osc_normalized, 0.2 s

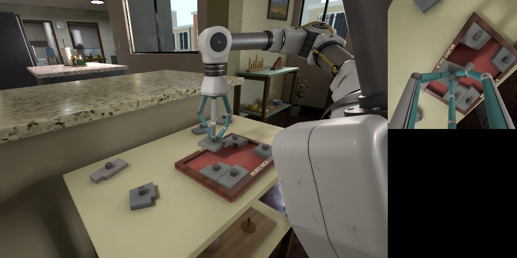R 518 -115 822, 0 -1 -100, -97 -25 0, 15, tips 0 -12 197, 13 6 199, -13 6 199. Base. Camera 82 280 1104, 75 -53 -39, -59 -80 -4

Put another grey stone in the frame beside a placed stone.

[-0.048, 0.206, -0.024, 0.001, 0.005, -0.078, 1.00, 0.000, 0.000, 0.000, 0.000, 0.000, 0.000, 0.000, 0.000, 0.000, 0.000, 0.000, 0.000]
